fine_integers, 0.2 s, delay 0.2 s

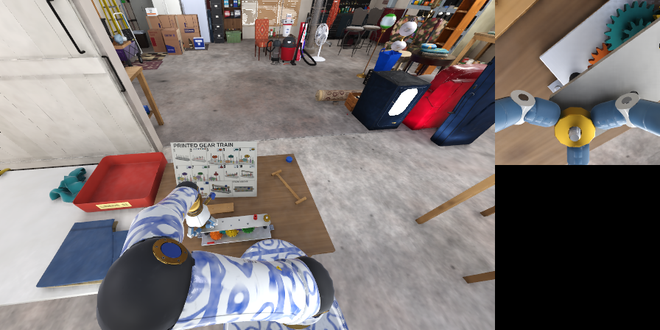R 318 295 99, 0 0 -100, -93 -38 0, 25, tips 0 -23 132, 17 10 132, -16 10 132. Base. Camera 19 143 778, 68 -8 -73, -11 -99 0
31771,29489,9881,-26085,17487,5,2529,0,-2337,13206,1696,1036,13213,-1591,983,13245,0,0,0

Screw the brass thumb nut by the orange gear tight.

31812,29359,10076,-29227,11502,-3,3110,0,-2601,13218,1948,1162,13232,-1830,1189,13206,5,5,0
